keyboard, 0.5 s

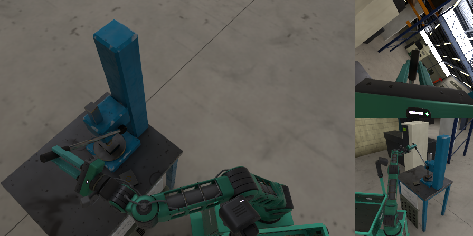R -367 851 305, -86 -4 51, 37 -75 55, 27. Camera 1382, 4 88 47, 100 -4 0

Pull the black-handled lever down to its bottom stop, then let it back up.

> d61 r71 w74 k16 j13 x27
